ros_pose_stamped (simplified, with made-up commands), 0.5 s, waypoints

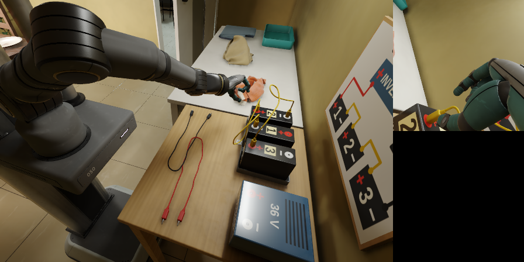R 514 365 170, 49 31 -82, 47 70 54, 20, tips 13 17 105, 13 62 105, 5 36 62. Base. Camera 532 -217 545, -22 67 -71, 95 32 2
pose: {position: {x: 0.5145, y: 0.3651, z: 0.1704}, orientation: {x: 0.310, y: 0.902, z: 0.235, w: 0.189}}
gripper: {position: 0.0197}
thumb: {thumb_x: 0.0127, thumb_y: 0.0166, thumb_z: 0.1045}
index: {index_x: 0.0129, index_y: 0.0616, index_z: 0.1049}
middle: {middle_x: 0.0055, middle_y: 0.0362, middle_z: 0.0620}
base: {forward: 0.0000, left: 0.0000, turn_left: 0.000}

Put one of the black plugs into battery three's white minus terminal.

pose: {position: {x: 0.4065, y: 0.3395, z: 0.1314}, orientation: {x: 0.481, y: 0.819, z: 0.309, w: -0.042}}
gripper: {position: 0.0196}
thumb: {thumb_x: 0.0127, thumb_y: 0.0168, thumb_z: 0.1049}
middle: {middle_x: 0.0055, middle_y: 0.0362, middle_z: 0.0622}
base: {forward: 0.0001, left: -0.0001, turn_left: 0.000}
